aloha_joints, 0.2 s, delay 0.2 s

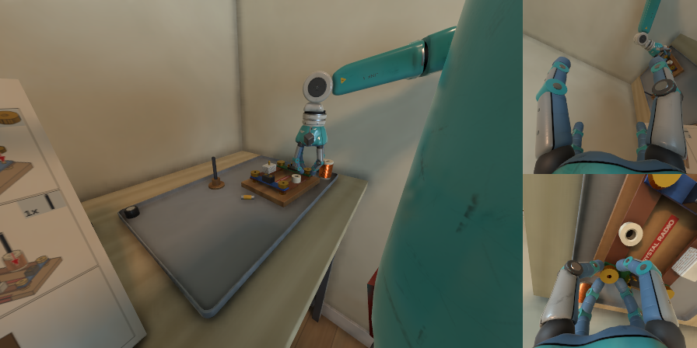R joints -3 92 -10 110 -93 75 -134, 324 -530 55, 1 0 -100, 90 -44 1, 27, tips 0 -21 123, 21 0 123, 0 20 123, -21 0 123. L joints 62 39 -28 139 -121 51 -73, 338 -20 424, 28 -96 -7, -92 -25 -29, 126, tips 0 73 123, 73 0 123, 0 -73 123, -73 0 123. Torso joints 423. Base. Head -51 24. Camera 134 -72 249, 57 -71 -41, -78 -62 0
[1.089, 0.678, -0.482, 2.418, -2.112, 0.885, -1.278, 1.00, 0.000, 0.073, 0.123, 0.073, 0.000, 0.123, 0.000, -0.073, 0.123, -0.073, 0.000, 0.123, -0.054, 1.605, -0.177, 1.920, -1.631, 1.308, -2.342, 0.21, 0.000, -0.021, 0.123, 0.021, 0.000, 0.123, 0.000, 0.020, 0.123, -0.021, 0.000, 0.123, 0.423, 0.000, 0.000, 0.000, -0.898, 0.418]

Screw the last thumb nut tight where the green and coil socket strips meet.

[1.089, 0.679, -0.482, 2.419, -2.111, 0.885, -1.278, 1.00, 0.000, 0.073, 0.123, 0.073, 0.000, 0.123, 0.000, -0.073, 0.123, -0.073, 0.000, 0.123, -0.052, 1.605, -0.178, 1.920, -1.631, 1.309, -2.340, 0.05, 0.000, -0.008, 0.119, 0.006, 0.000, 0.117, 0.000, 0.004, 0.117, -0.004, 0.000, 0.117, 0.423, 0.000, 0.000, 0.000, -0.896, 0.416]
